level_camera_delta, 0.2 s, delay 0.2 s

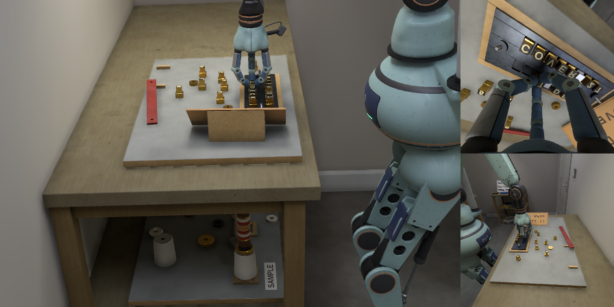R 27 666 1574, 0 100 2, -2 2 -100, 7, tips 0 -7 146, 12 6 147, -13 6 146. Base. Camera 722, -2 49 87, 100 4 0

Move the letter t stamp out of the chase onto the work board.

R500496500500500500493t500502498i492497496m507498497 B500500500
